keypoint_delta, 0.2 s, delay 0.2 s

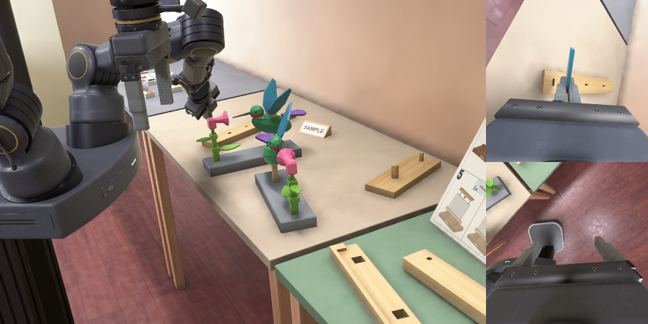R -159 233 792, 0 100 0, -17 0 -99, 110. L -167 523 1647, 3 73 69, 64 -54 55, 3. Base. Camera 633, -4 39 92, 99 10 0

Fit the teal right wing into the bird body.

R500500500500499500500499500 L517423447512504493516499500 B500500500
